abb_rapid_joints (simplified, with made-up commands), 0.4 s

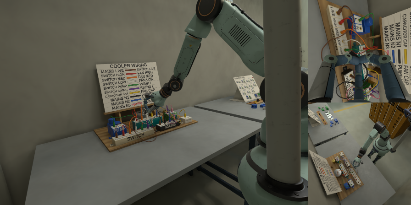R joints -5 29 116 142 25 -102, 603 119 987, 70 32 -64, 67 -61 43, 1, tips 0 -9 130, 7 1 134, -9 2 134. Torso joints 299. Base. Camera -175 567 1227, 82 -53 -22, -55 -83 -6
MoveAbsJ [-5.0,28.9,116.1,141.9,24.5,-101.7], v10, fine, tool0;
g_MoveTo 0.6;
Set_thumb [0.0,-8.6,129.9];
Set_index [6.8,1.3,134.2];
Set_middle [-9.0,2.1,133.7];
Set_torso [299.1];
Set_base [0.0,0.0,0.0];

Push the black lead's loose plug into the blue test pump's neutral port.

MoveAbsJ [-6.7,32.5,110.7,141.0,27.0,-116.4], v150, fine, tool0;
g_MoveTo 3.5;
Set_thumb [0.0,0.0,124.4];
Set_index [-14.1,-7.8,115.6];
Set_middle [10.3,-6.0,116.4];
Set_base [0.0,-0.1,0.0];
